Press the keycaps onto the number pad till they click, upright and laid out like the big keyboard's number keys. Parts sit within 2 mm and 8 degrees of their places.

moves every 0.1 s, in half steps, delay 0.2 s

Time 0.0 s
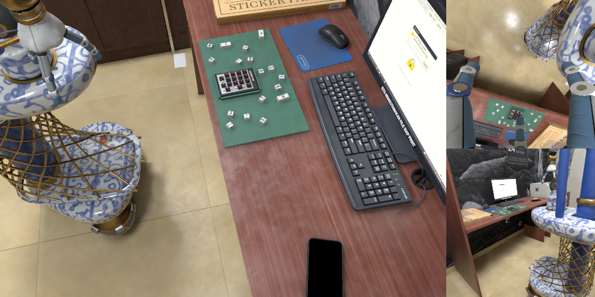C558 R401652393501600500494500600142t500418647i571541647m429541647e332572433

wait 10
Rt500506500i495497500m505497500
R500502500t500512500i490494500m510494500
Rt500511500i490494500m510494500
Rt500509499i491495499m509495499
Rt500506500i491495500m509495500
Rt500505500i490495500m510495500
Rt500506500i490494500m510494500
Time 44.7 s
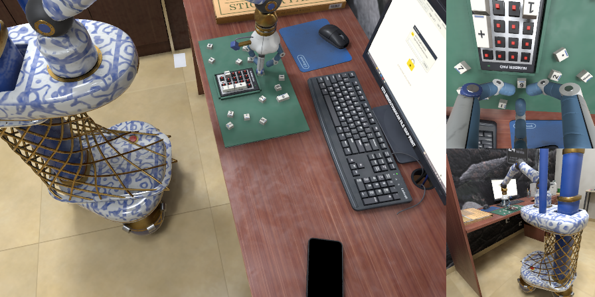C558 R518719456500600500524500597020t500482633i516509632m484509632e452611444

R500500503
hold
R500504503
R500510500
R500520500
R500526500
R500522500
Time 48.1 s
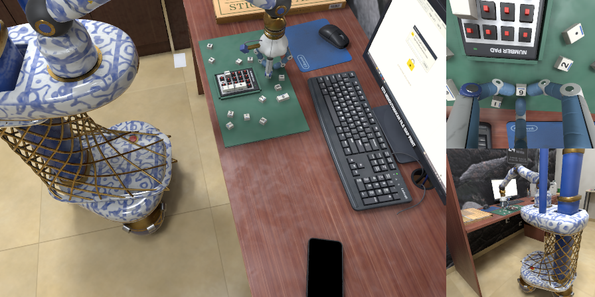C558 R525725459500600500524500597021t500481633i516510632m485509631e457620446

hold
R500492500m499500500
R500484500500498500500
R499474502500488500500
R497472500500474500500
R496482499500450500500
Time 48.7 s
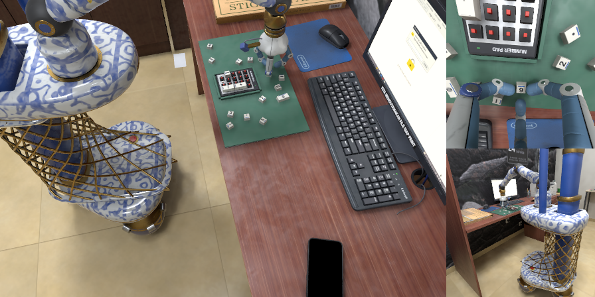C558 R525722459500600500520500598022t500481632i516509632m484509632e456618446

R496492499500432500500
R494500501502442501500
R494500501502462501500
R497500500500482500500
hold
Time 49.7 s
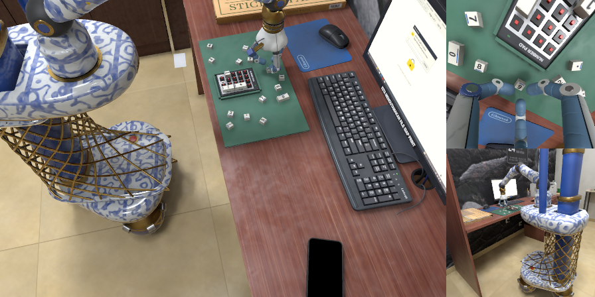C558 R524720459500600500472500596022t500481632i516509632m484509632e455617442

hold
R500508500500504500500
R500516500500508500500
R500522500500506500500
R500522500500504500500
R500518500
R500512500
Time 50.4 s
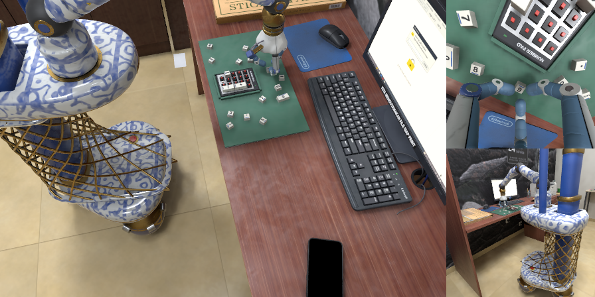C558 R524723459500600500476500597022t500481632i516509632m484509632e456619442

R500506500
hold
hold
Rt500503500i498499500m502499500
Rt500505500i496498500m504498500
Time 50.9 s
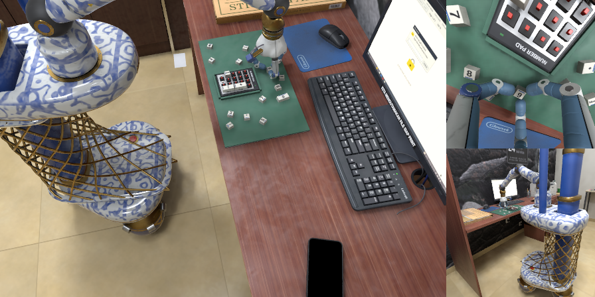C558 R524726459500600500477500597022t500481632i516509632m484509632e457620443

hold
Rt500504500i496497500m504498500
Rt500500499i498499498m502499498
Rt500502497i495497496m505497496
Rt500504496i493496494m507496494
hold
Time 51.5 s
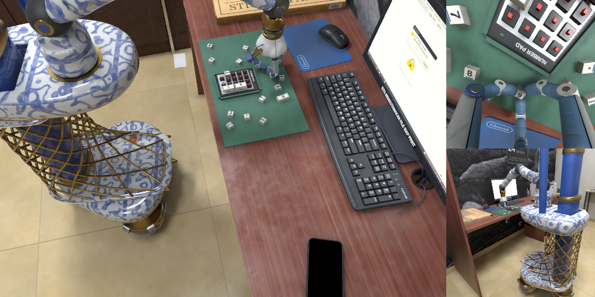C558 R524726459500600500477500597016t500484633i514508633m486508633e457620443

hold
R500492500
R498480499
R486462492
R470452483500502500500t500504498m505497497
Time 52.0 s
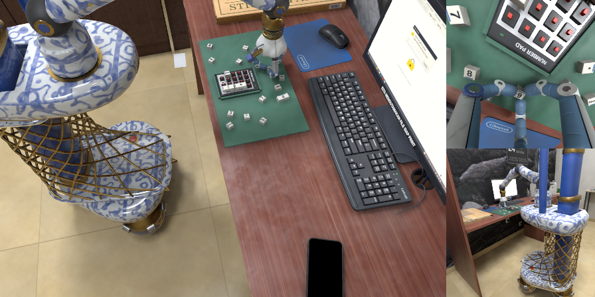C558 R524725459500600500477500597016t500484632i514508632m486508632e456619442

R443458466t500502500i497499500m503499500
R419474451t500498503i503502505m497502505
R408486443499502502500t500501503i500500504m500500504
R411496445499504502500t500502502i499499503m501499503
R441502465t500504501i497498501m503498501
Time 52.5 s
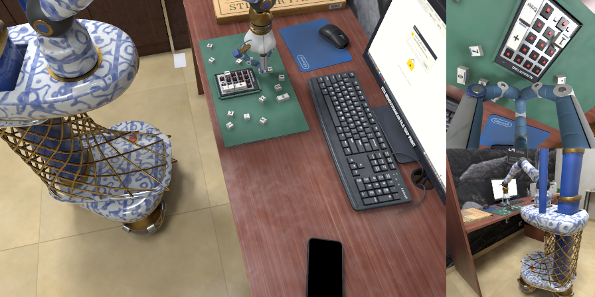C558 R510716451501600500477500597005t500488631i508505631m491505631e445602436

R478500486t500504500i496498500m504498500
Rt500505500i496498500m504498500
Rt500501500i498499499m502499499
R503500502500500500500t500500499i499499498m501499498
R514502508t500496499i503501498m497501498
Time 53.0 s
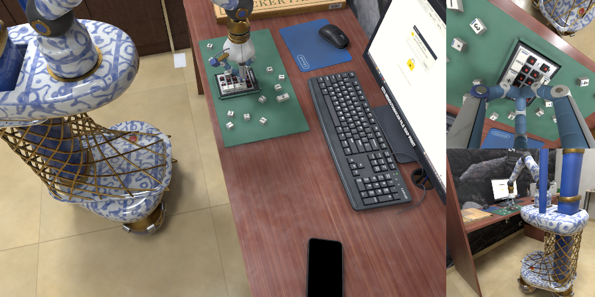C558 R500715445500600500479501598000t500492634i507504634m493504634e441598434

R533506519502500501500t500491499i508504499m492504499
R557512534502498501500t500490500i509506500m491505500
R573514543
R579514545500498500500
R569512541
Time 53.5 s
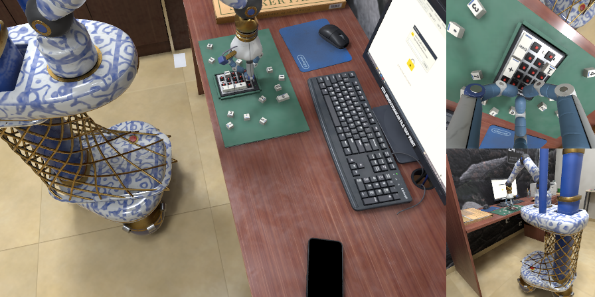C558 R509717450500600500478500598016t500483633i514508632m486508632e448606437

R549510528i501500500
R525506516
R511502505
hold
hold
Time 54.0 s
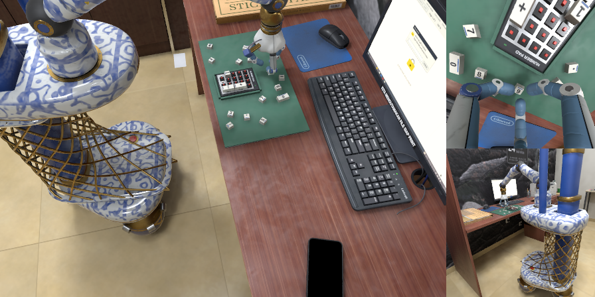C558 R522720458499600500478500597022t500481633i517510633m484509633e455616441

hold
hold
R503508502498498499500
R508516506
R508522506
R504522501
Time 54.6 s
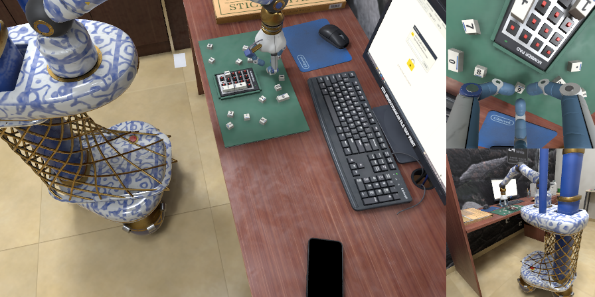C558 R523721459500600500477500597022t500481633i517509633m484509633e455617442

R503518500
R500512500
R500506500
hold
hold
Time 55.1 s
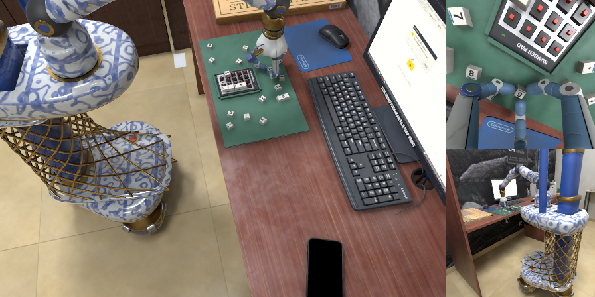C558 R524726459500600500477500597022t500481633i517509633m484509633e457620442

Rt500503500i497499500m503499500
Rt500505500i495498500m505498500
Rt500505500i496497500
Rt500505500i500499500m501500500
Rt500501498i497498497m503498497
Rt500502497i494497495m506496495
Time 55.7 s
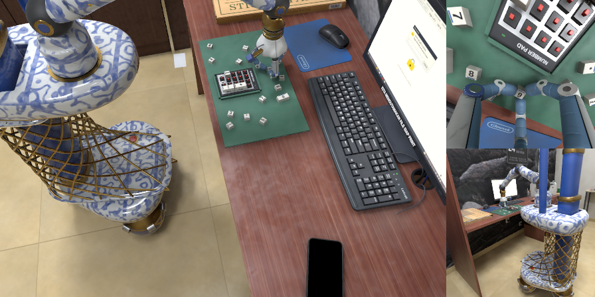C558 R524726459500600500477500597016t500485633i514508634m486508634e457620442

Rt500503496i491495494m508495494
Ri492496495
hold
hold
R500492500
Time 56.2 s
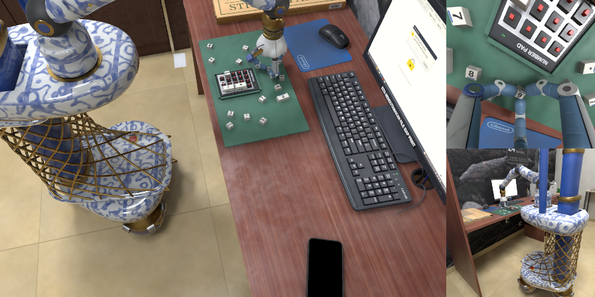C558 R524726459500600500477500597015t500485632i514508632m486507633e457620442

R498480499m508497495
R486462492
R470452483
R443458466
R419474451500502500500
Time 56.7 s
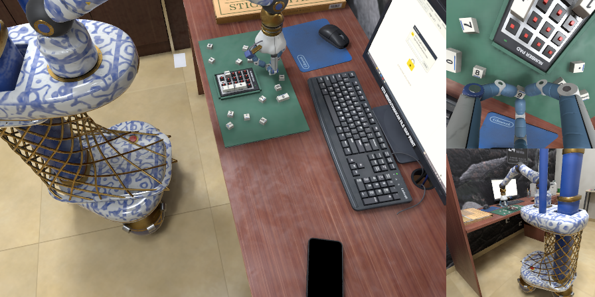C558 R521719457501600500477500597015t500485632i514508632m486507633e453613441

R407486445
R410496447500502503500
R431504459
R457508474
R481510489
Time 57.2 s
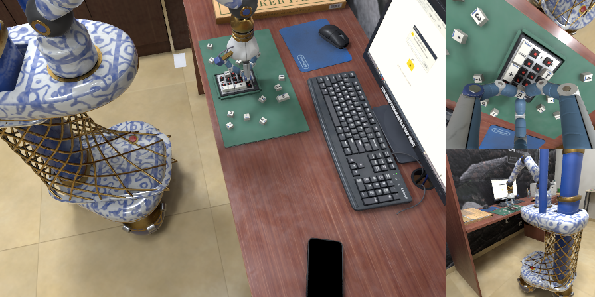C558 R500716444501600500478500598015t500485632i514508632m486507633e441597433

R494510498
hold
R500502500
hold
hold
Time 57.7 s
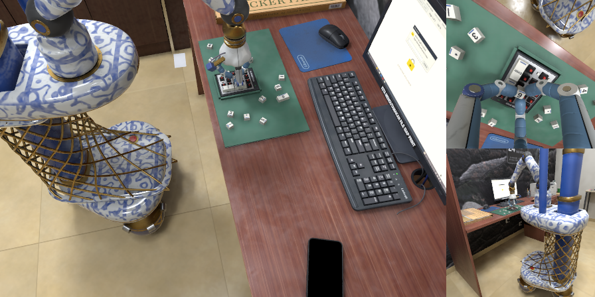C558 R497718443500600500478500598015t500485632i514508632m486507633e440597433

Rt500504498i491497495m509497494
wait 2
R501502498500502500500
R501504498
R501506498
R501506498
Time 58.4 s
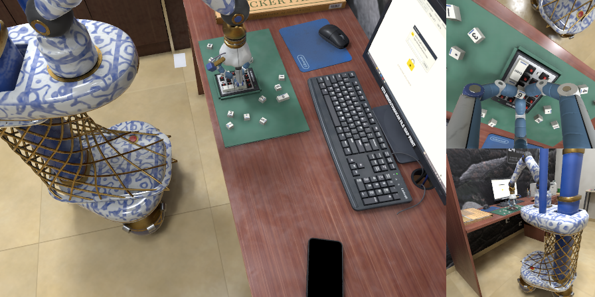C558 R497718443500600500479500598015t500485632i514508633m486508633e441598433

R500506500
hold
hold
R500500500
hold
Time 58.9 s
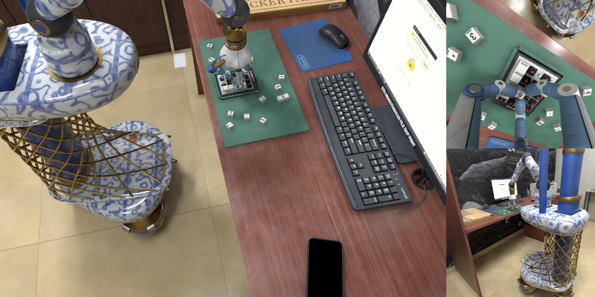C558 R497719443500600500479500598015t500485632i514508633m486508633e441598433

Rt500503499m510497494
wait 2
Rt500501499i495498497m505499497
Rt500500499i499500500m500499500
Rt500499500i501501500m499500500
Rt500498500i502501500m498501500
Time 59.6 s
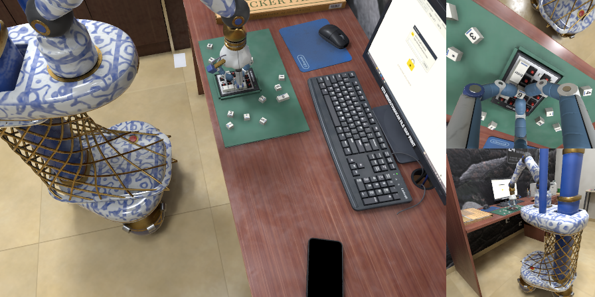C558 R497719443500600500479500598016t500485632i514508633m486508633e441598433

Rt500497500i502501500m498502500
Ri502501500
hold
hold
hold
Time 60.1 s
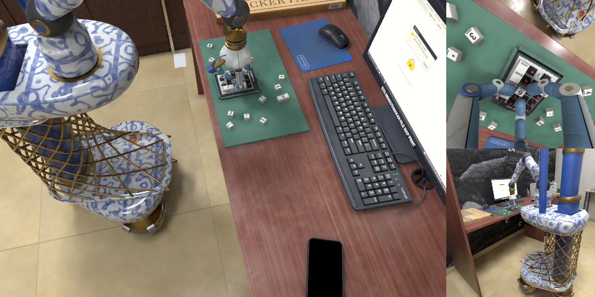C558 R497719443500600500479500598023t500481633i517510633m483509633e441598433

Rt500499501
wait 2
R500496500t500505500i495497500m505497500
R500494500
Rt500505500m505497500
Rt500504500i495497500m505497500
Rt500504500i495497500m505497500
Rt500504500i495497500m505497500
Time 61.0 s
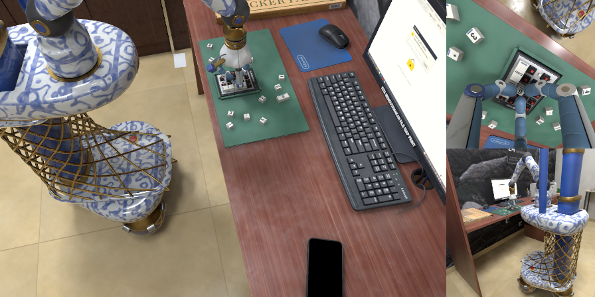C558 R497719443500600500479500598011t500486633i512507633m489506633e441598433

R500502500t500505499i495497499m505497499
R500506500t500505500i495497500m505498500
R500512500t500505500m504498499
R500516500t500501500i498499499m502499499
R500524500t500508494i489494491m511494491
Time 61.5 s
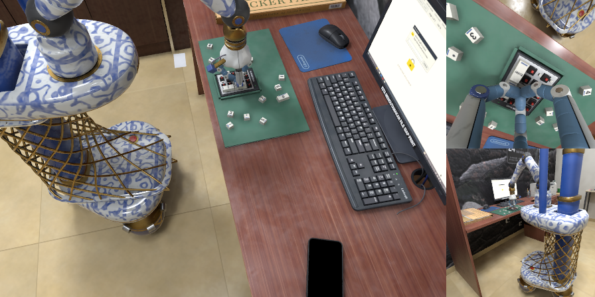C558 R497719443500600500479500598000t500492633i507504634m494503634e441598433

R497530500t500514489i480489482m520489482
R498532499t500519485i475486475m525486475
R498534499t500517487i477487478m523487478
hold
hold
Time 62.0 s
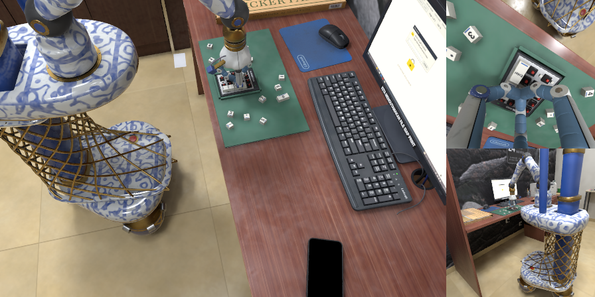C558 R497720443501600500479500598000t500494630i506503630m495503630e442599433

R498512499t500515489i479488481m521488481
R500492497500502503500t500507495i488494491m512493491
R505480489500510500500t500494501i504503500m496503500
R514474473500520500500t500488501i511507501m489507501
R530482448500536500500
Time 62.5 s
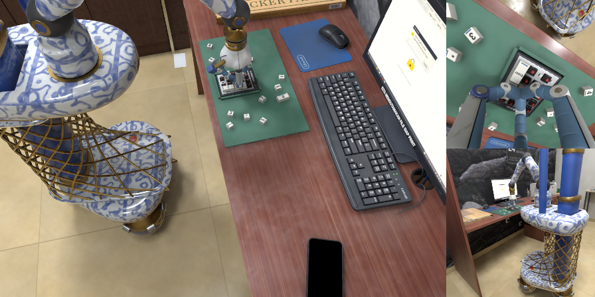C558 R498718442500600500482500598000t500492631i506503631m494503631e441598432

R544494426500552500500m492505502
R551500413500562500500i503502501
R554502408498566499500
R553508410498564499500
R547514418498560499500
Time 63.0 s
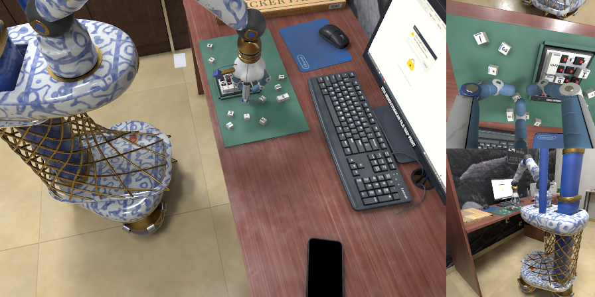C558 R509716422500600500529500596021t500481632i516509632m484510632e445604427

R535516439498544499500
R523516462498526499500
R510510483500512497500
hold
R500498500500500500500
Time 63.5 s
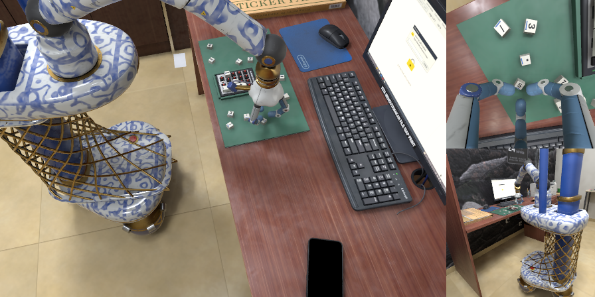C558 R518720408500600500561500580021t500481632i516509632m484510632e450614422

hold
R500500500
hold
hold
hold
R499508502
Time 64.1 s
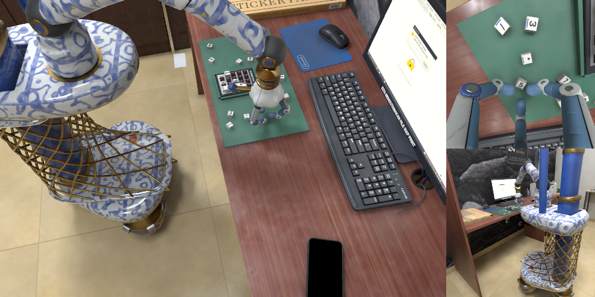C558 R518720408500600500561500580021t500481632i516509632m484510632e450614422

R496518502
R496524502
R497524500
R500518500
R500512500
R500506500
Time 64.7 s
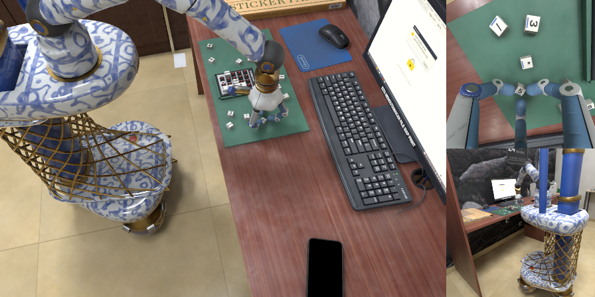C558 R517725409500600500561500580021t500481632i516509632m484510632e451616422

hold
hold
Rt500505500i496498500m504497500
hold
Ri496498500m504497500
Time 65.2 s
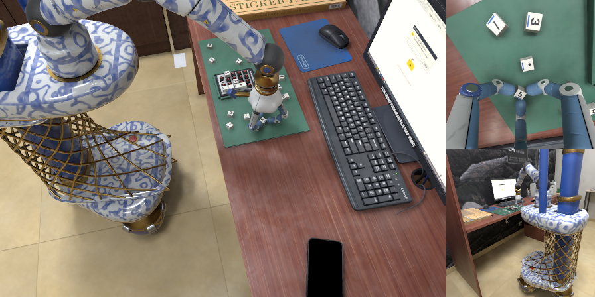C558 R517726409500600500561500580020t500482632i516509633m484509633e452617422

Rt500500499i499499499m501499499
Rt500502498i496498497m504498497
Rt500504497i493496495m507496495
Ri493496495m507496495
hold
hold
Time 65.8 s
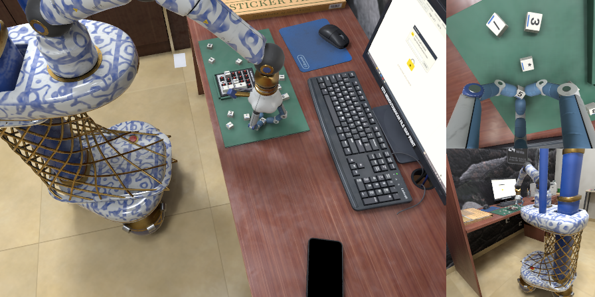C558 R517726409500600500561500580015t500485632i514508633m486508633e452617422

R500492500
R499482502500502500500
R497464508500512500500
R492452514500526500500
R483458530500550500500
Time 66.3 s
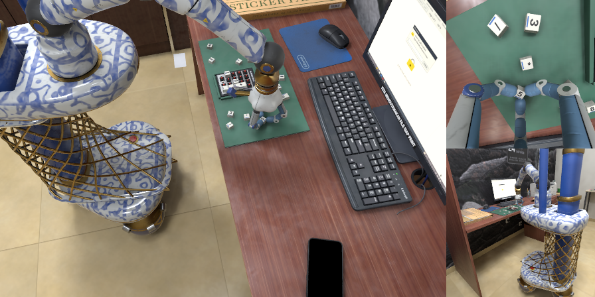C558 R517723409500600500562500579015t500485632i514508633m486508633e450614423

R475472544500574500500
R472488552500588500500
R471496553500594500500
R470498555499596502500
R469498556499596502500
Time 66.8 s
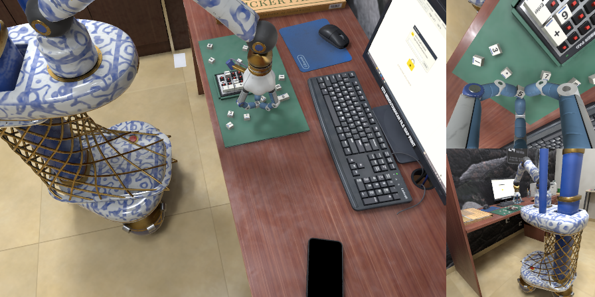C558 R511716419500600500596500529015t500485632i514508632m486507632e447604434

R469500556500596500500
R470500555500596500500
R470500555500596500500
R472498556500594500500m508498495e485490565
R471498553500590500500
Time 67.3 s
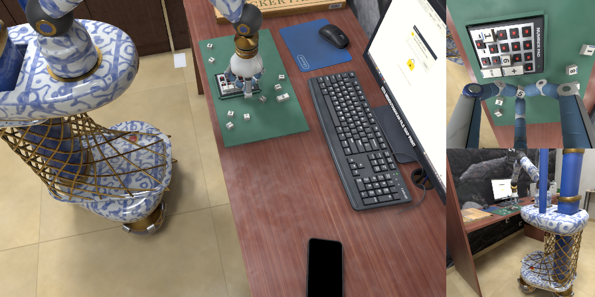C558 R503716434500600500583500444015t500485632i514508632m486507632e443599450

R475500548499582502500
R481504536499562502500
R489508522500538500500
R494510508500518500500
R496510502
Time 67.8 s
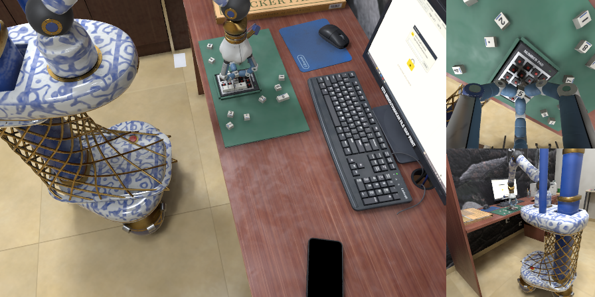C558 R497716446500600500526500403015t500485632i514508632m486508632e440598463

R499506502
R500502500
hold
hold
hold
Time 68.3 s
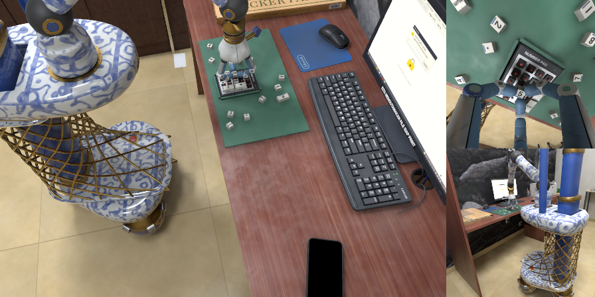C558 R496718447500600500522500402015t500485632i514508632m486508632e440599463

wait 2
R500504500501502498500
R500506500501504498500
R500508500500504500500
R500508500
R500508500
hold
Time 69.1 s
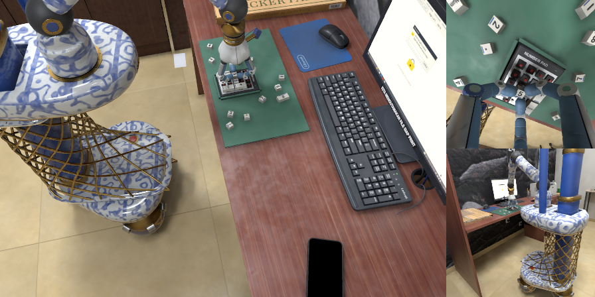C558 R496719447500600500519500402015t500485632i514508632m486508632e441600463

R500502500
hold
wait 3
Rt500502499i496499498m504499498
Rt500500501i499500500m501500500
Rt500499500i501500500m499500500
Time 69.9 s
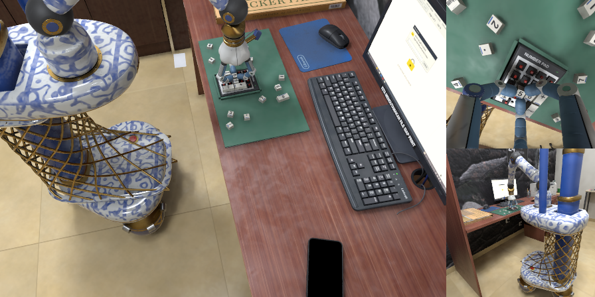C558 R496720447500600500519500402015t500485632i514508632m486508632e441600463

Rt500498500i502501500m498501500
Rt500497500i502501500m498501500
Rt500498500i502501500
Rt500498500i501501500m499501500
Rm499501500
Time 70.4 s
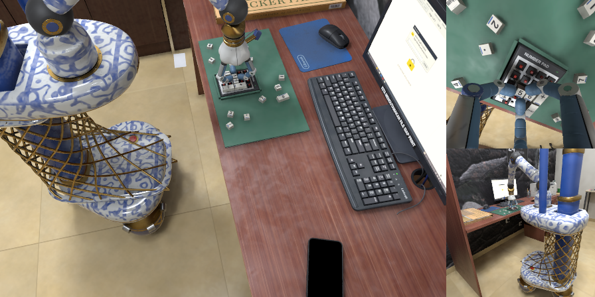C558 R496720447500600500519500402019t500482632i516508633m485508633e441600463

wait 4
R500496500
R500494500t500503501i497499500m503499500
R500492500t500505501i495498500m505498500
R500494500t500505500m505497500
R499496502t500505500i495497500m504497500
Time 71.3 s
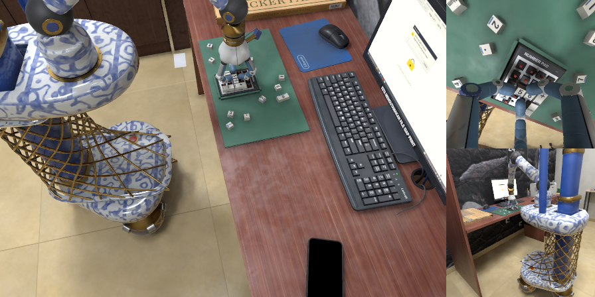C558 R496719447500600500519500402019t500482633i516509633m485509633e441599463

Rt500505500i495497500m504497500
Rt500504500m505497500
Rt500505500i495497500m505497500
R502504501t500505500i495497500m505497500
R502508501t500505500i495497500m504498500
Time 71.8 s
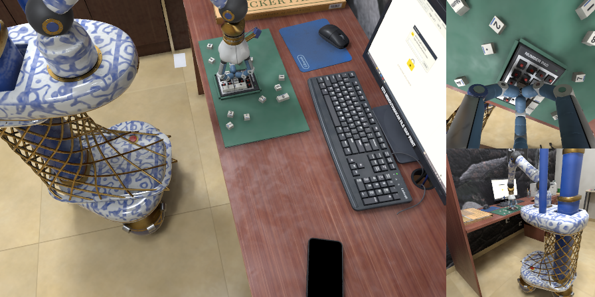C558 R496719447500600500519500402004t500490633i509505633m491505633e440599463

R500512500t500502498i497498497m504498497
R498518499t500509493i488493490m513493490
R498524499t500516487i480488480m521488480
R498528499t500520484i476486475m525486475
R500532500t500518486i478487477
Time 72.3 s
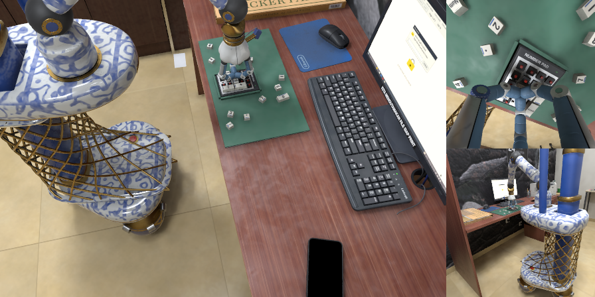C558 R496720447500600500519500402000t500492632i506504633m493503633e441600463

R500534500m523487478
Ri478487478
R498534499
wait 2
R500512500t500516489i480488481m521488481
R501492498499502502500t500508495i488493491m513493491
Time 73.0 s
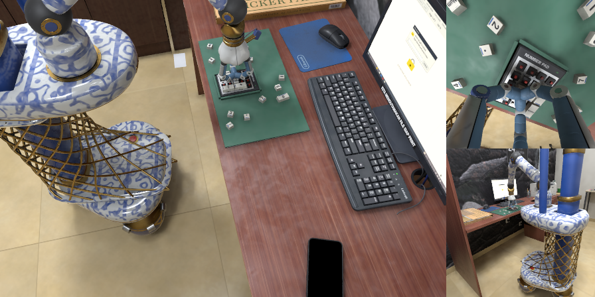C558 R496720447501600500519500402000t500494631i505503631m494503631e441600463

R510480490500514500500t500494500i504502499m497502499
R521476478500530500500t500487501i511506501m489507501
R544484460500556500500
R566496444500582500500
R571506436500594500500i504502501
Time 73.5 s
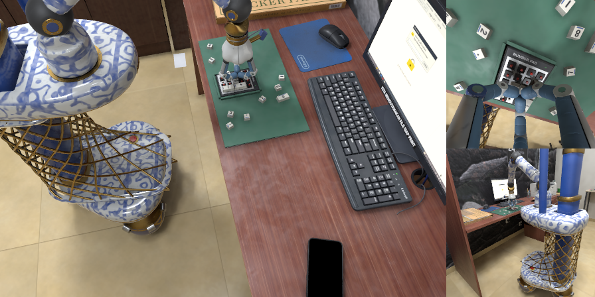C558 R502716443500600500496500400014t500484632i513507632m487507632e443602463

R569514436498590499500
R552518452498568499500
R533516472500542497500
R515508486500520497500
hold
